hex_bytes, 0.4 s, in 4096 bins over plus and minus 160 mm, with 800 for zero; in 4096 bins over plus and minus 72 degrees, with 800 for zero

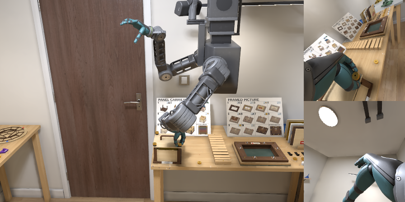R -125 158 1530, -61 34 -71, -48 -88 -1, 96, tips 15 -12 123, 21 106 124, 4 106 125, -13 107 122. L 146 845 1492, -2 100 0, -70 -1 -72, 29, tips 15 -25 124, 24 -68 125, 7 -69 125, -10 -41 65. Base. Camera 992, -1 35 94, 100 3 0

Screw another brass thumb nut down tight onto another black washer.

8008008008008008000008008008008008008008008008008008008008157FB80280380B410B36800800800800800800800800800800800800800800800
